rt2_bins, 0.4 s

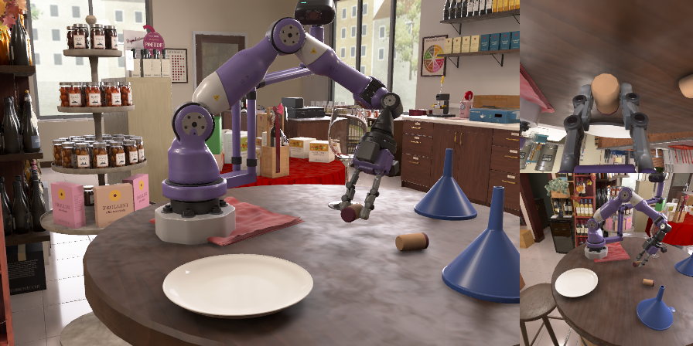R 241 177 50, -8 -46 -89, 99 4 -11, 27. Camera 662 -595 281, -63 75 -19, 76 64 0

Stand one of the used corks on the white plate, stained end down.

0 128 100 135 126 154 182 254
